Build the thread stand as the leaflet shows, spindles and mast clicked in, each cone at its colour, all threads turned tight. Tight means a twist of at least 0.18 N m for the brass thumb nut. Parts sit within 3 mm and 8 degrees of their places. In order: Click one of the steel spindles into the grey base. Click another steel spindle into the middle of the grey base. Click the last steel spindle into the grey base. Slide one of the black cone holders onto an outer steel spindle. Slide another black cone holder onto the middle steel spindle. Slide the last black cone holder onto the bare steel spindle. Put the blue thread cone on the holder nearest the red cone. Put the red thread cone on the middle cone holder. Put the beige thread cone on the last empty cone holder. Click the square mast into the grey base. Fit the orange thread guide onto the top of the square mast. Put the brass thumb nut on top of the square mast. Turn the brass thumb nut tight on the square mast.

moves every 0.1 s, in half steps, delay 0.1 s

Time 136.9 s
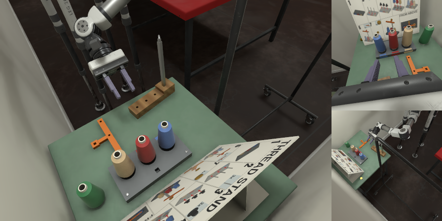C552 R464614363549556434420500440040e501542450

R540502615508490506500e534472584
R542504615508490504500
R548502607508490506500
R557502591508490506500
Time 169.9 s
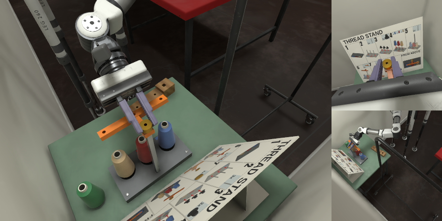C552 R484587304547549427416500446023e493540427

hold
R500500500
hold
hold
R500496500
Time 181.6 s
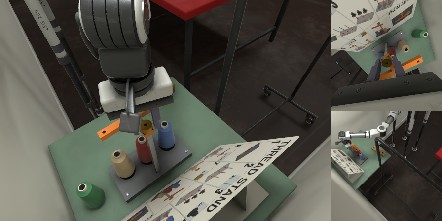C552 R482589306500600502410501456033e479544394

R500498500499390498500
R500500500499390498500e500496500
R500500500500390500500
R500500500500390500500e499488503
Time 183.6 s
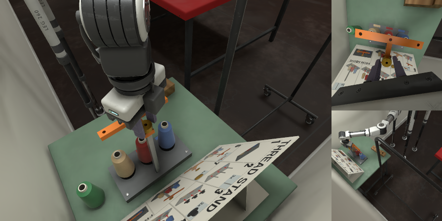C552 R482589306500600501524499597033e478536395

R500500500500390500500
R500498500499390498500
R500500500499390498500e496486499
R502500499500390500500
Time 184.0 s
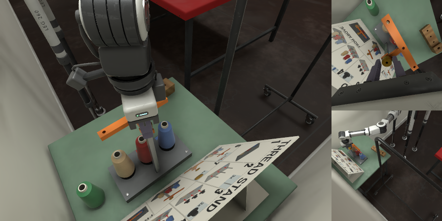C552 R482589306500600501457499590033e477533395

R500498500500396500500e494484500
R501500502500432500500
hold
hold
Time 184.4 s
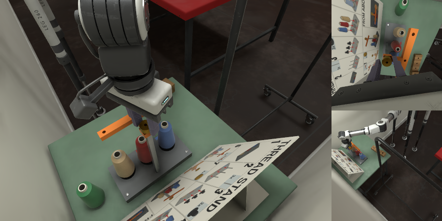C552 R483589306500600502414499551033e476531395

R500500500500500500467
hold
hold
hold
hold
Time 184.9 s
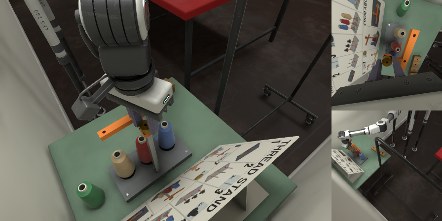C552 R483589306500600502414499551025e476531395

hold
R499500498500508500500
R499500498500544500500
R500500500500584500500e504510499
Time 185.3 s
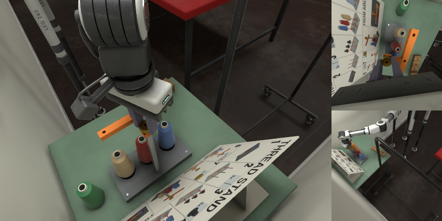C552 R483589306500600502420499560024e476532395

R500500500501606502500
R500500500501610502500e504512499
R500500500501610502500
R500500500500610500500e504510499
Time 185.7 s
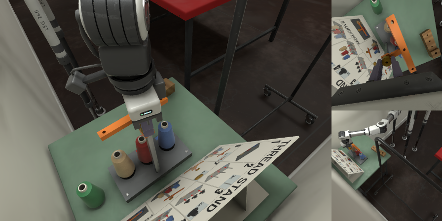C552 R483589306500600501494499600024e477534395

R500500500500610500500
R500500500500610500500e503510497
R500502500500612500500
R500502500500612500500e503510497
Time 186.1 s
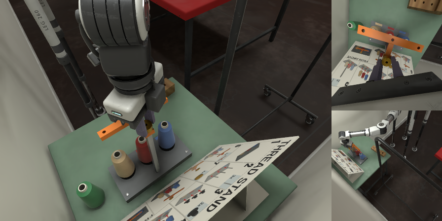C552 R483589306500600501559499581024e478537395

R500502500501610502500
R500502500503610501500e499508496
R500502500500610500500
R500502500500610500500
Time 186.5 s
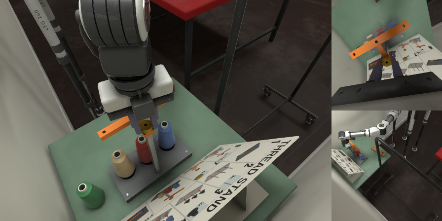C552 R482589306500600501599500515024e479539395

R500502500500610500500e502508499
R500502500500610500500
R501502502500610500500
R501502502500610500500e504508499
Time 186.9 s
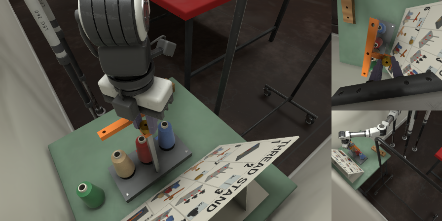C552 R482589306500600501575501434024e479541395

R500502500501612502500
R500502500503612501500e497504499
R500502500502610499500
R503502501500610500500
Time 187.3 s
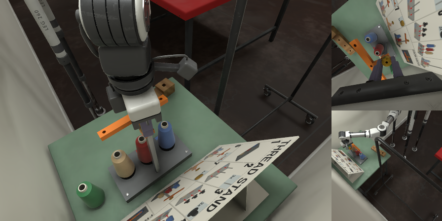C552 R482589306500600501515501401024e479542394

R502502499500610500500e502506499
R502502499500610500500
R500502500500610500500e500500500
R500502500500610500500
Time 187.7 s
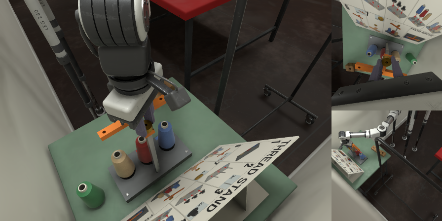C552 R482589306500600501441501419024e480543394

R502502499500610500500
R502502499501604502500e500506500
R500502500500568500500
hold
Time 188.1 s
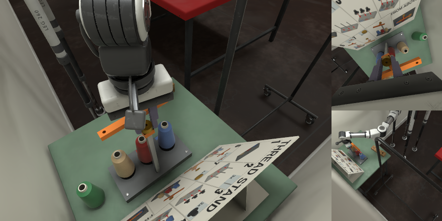C552 R482589306500600501404500473024e480544394

R500502500500504500500
hold
R500502500500500500510
R500502500500500500508
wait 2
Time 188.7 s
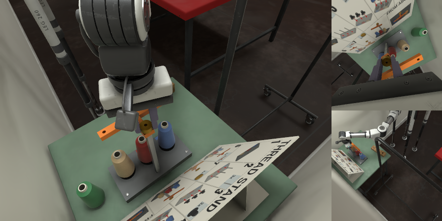C552 R482589306500600501403500476024e480544394

hold
hold
R499498498500492500500
R499498498500456500500
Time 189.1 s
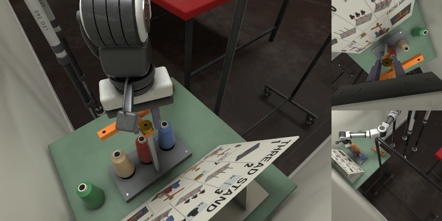C552 R483589306500600501403500475032e480544394

R500500500500416500500
R500500500500394500500e499490503
R500500500500390500500
R500498500500390500500
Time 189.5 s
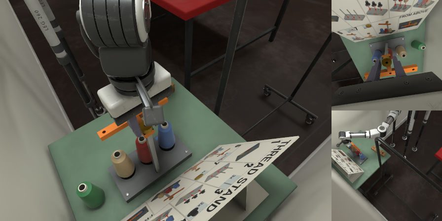C552 R483589306500600501433501426032e480543394

R500502500500390500500e500496500
R502502499502390499500
R500500500501390497500e497492497
R500500500499390498500
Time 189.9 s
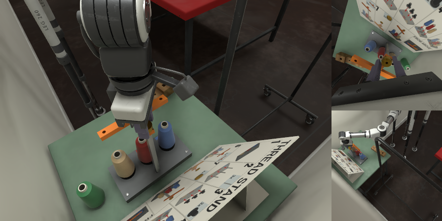C552 R483589306499600502505502400032e479543394

R500498500499390498500e499490503
R501500502500390500500
R500500500500390500500e497490499
R500500500500388500500
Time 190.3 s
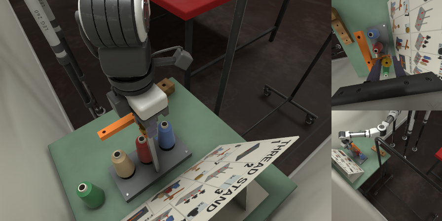C552 R483589306500600502574501433032e479541395

R500498500500388500500e496486501
R500500500500390500500
R500500500499390498500
R500500500499390498500e498488501
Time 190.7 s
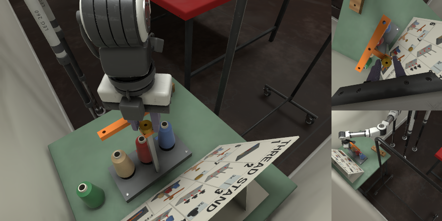C552 R483589306500600502600500505032e479539395

R500500500500390500500
R500500500500390500500e496486501
R500502500500390500500
R500498500500390500500
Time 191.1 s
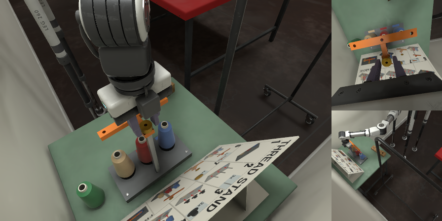C552 R483589306500600502567499574032e478537395

R500500500500390500500e496488501
R500500500499390498500
R500500500499390498500e494484502
R500500500500390500500
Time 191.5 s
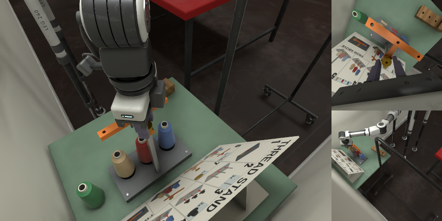C552 R482589306500600502495498600032e477534395

R500498500500390500500e494486500
R500500500500390500500
R500498500499396498500
R500500500500432500500e496490501
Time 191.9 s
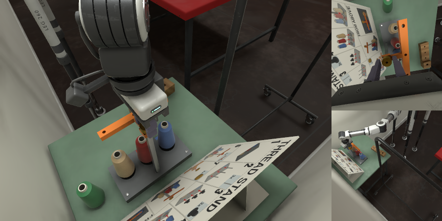C552 R483589306500600502421499561032e476532395

hold
hold
R500500500500500500467
hold
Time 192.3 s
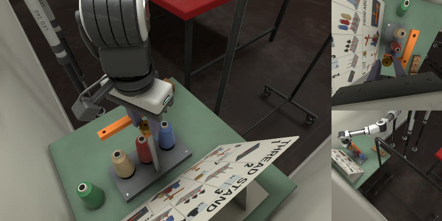C552 R482589306499600502414499551032e476531395

hold
hold
hold
hold
R500500500500508500500
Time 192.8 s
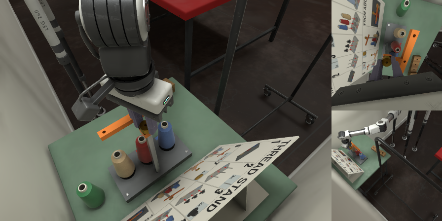C552 R482589306499600502414499551024e476531395

R500500500500544500500
R500500500500584500500
R500500500500606500500e505512503
R500500500500610500500
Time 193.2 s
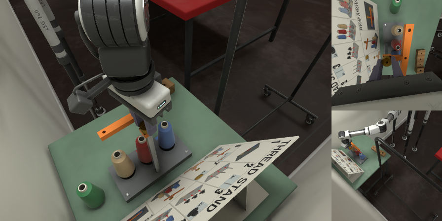C552 R482589306500600502440499580024e477533395

R500500500501610502500e503508501
R500502500501610502500
R500502500501610502500
R500502500500610500500e504512501
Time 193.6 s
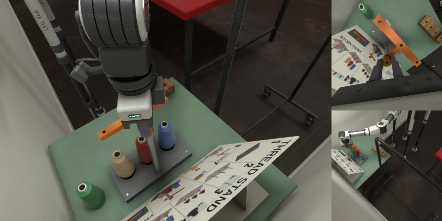C552 R482589306500600501514499599024e478536395

R500502500500610500500
R500502500500610500500e503506501
R500502500501610502500
R500502500501612502500
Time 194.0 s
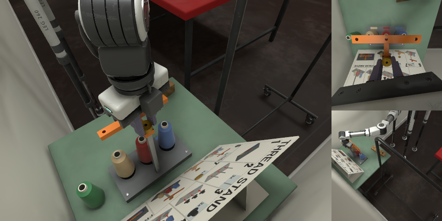C552 R483589306500600501580499560024e478538395

R500502500500612500500e504512499
R500502500500610500500
R500502500500610500500e502506499
R500502500501610502500
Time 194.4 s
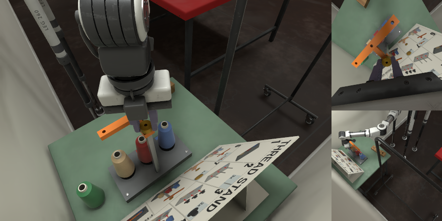C552 R482589306500600501599500486024e479540395

R500502500501610502500e501508496
R500502500501610502500
R500502500500610500500e502506499
R500502500500610500500
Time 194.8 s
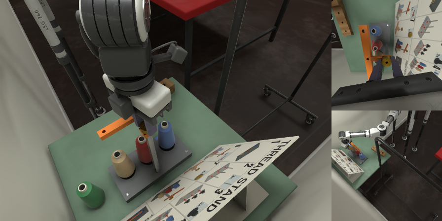C552 R482589306500600501560501420024e479542395

R500502500500610500500e501504496
R500502500500612500500
R500502500500612500500
R500502500500610500500e501508497
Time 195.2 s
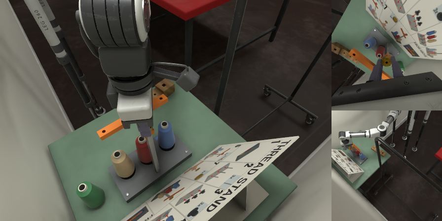C552 R482589306500600501476501403024e480544394

R500502500501610502500
R500502500501610502500e499502498
R500502500500610500500
R500502500500604500500
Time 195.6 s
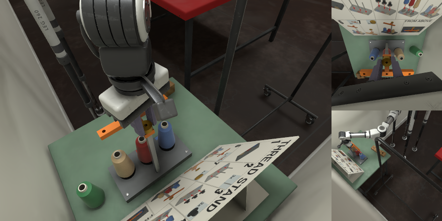C552 R482589306500600501420500440024e480544394

R500502500500568500500
hold
R500502500500504500500e499494498
hold
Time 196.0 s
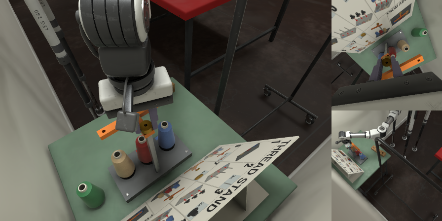C552 R482589306500600501403500475024e480545394

hold
R500502500500500500510
R500502500500500500509
hold
hold
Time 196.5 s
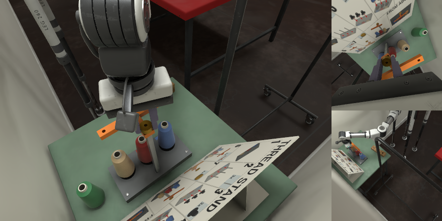C552 R482589306500600501403500476025e480545394

hold
hold
R500498500500492500500
R500498500500456500500
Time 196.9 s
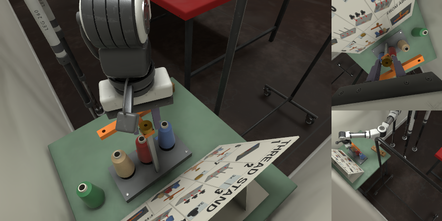C552 R483589306500600501404500474033e480545394

R500500500500416500500e499492503
R500500500500394500500
R500498500500390500500
R500500500500390500500e499494498
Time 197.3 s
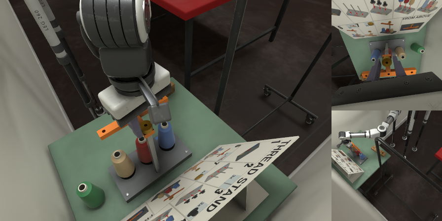C552 R482589306499600501441501419033e480544394

R500502500499390498500
R500500500499390498500
R500500500500390500500e497492499
R500500500500390500500
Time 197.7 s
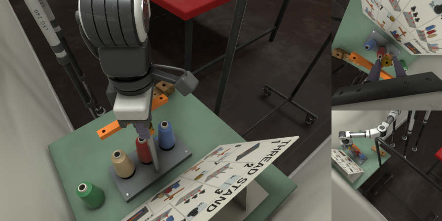C552 R482589306500600501515501401033e480543395

R500500500500390500500
R500500500500390500500e499490503
R502500499500390500500
R500498500500390500500
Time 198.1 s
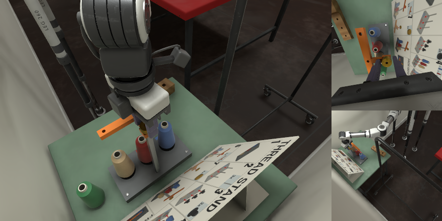C552 R483589306500600501580501440033e479541395

R498500501500390500500e498490501
R500500500502390499500
R500500500502390499500
R500500500500390500500e498490501
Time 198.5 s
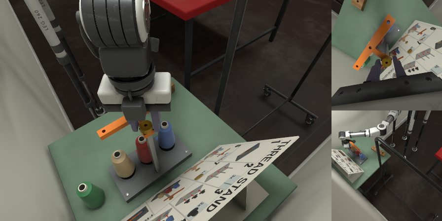C552 R482589306500600502599500514033e479540394

R502500499499390498500
R502498499499390498500e496486501
R500500500500390500500
R500500500500388500500e496488501
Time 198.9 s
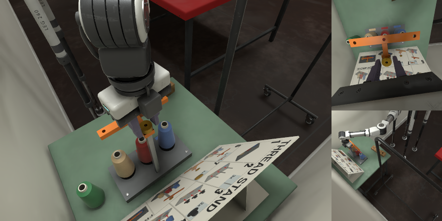C552 R483589306500600502560499580033e478537395

R500500500500388500500
R500500500499390498500e496486501
R500500500500390500500
R500500500500390500500e494484502
